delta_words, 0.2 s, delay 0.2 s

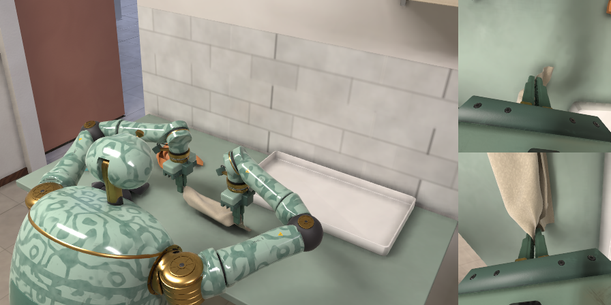R 50 895 1142, 4 100 4, 63 -5 78, 5. L -137 895 1301, 3 100 4, 63 -5 77, 4. Base. Camera 972, 1 50 87, 100 -2 0

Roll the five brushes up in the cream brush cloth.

R right 20 up 33 near 1 tipaway 3 ccw 1 tipright 3 close 1 L right 16 up 33 near 7 tipaway 3 ccw 2 tipright 2 open 1 B500500500
